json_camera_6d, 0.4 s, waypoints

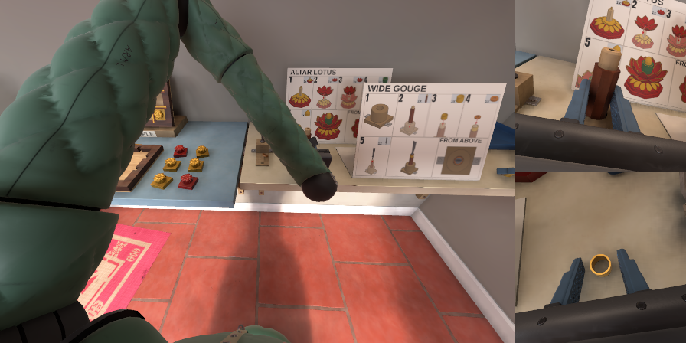R 872 -1 590, 1 4 100, 100 0 -1, 44. L 169 -103 602, 4 -66 75, 100 2 -3, 27. Base. Camera 412, -1 -75 -66
{"right": {"position": [0.872, -0.001, 0.590], "rotation": [0.003, -0.999, 0.043, 1.000, 0.003, -0.012], "gripper": 0.044}, "left": {"position": [0.169, -0.103, 0.602], "rotation": [-0.005, -0.749, -0.662, 0.999, 0.023, -0.034], "gripper": 0.027}, "base": [0.000, 0.000, 0.000]}

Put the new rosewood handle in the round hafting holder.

{"right": {"position": [0.872, -0.002, 0.591], "rotation": [0.004, -0.999, 0.043, 1.000, 0.003, -0.012], "gripper": 0.004}, "left": {"position": [0.169, -0.102, 0.604], "rotation": [-0.013, -0.753, -0.657, 0.999, 0.011, -0.033], "gripper": 0.044}, "base": [0.000, 0.000, 0.000]}
